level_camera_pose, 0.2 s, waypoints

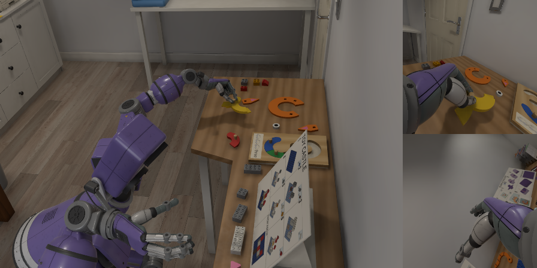R -94 633 541, 96 -2 28, 28 -8 -96, 96, tips 15 -12 123, 21 106 124, 4 106 125, -13 107 122. L 68 949 1491, 56 66 -50, -70 6 -71, 2, tips 15 -34 125, 16 -58 126, 7 -44 65, -10 -42 57. Base. Camera 1048, -5 60 80, 100 8 0
R476658385596498528528492404096t500500500i500500500m500500500r500500500 L517737623556566450430506429002t500500500i500500500m500500500r500500500 B500500500

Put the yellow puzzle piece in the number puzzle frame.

L520737619558565451431507428000t502491498i501508498r500501501
